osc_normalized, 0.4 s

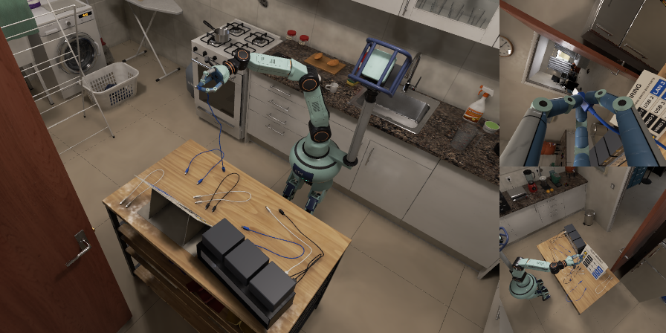R 563 -353 680, 98 -9 -16, -15 8 -99, 8, tips 0 -9 143, 13 5 145, -12 5 145. Base. Camera 1499 601 1574, -57 -40 -72, -62 78 6

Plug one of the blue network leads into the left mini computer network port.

[-0.119, 0.045, 0.069, -0.038, 0.143, 0.018, 1.00, 0.000, 0.000, 0.000, -0.001, 0.000, -0.001, 0.000, 0.005, -0.001, 0.000, 0.000, 0.000]
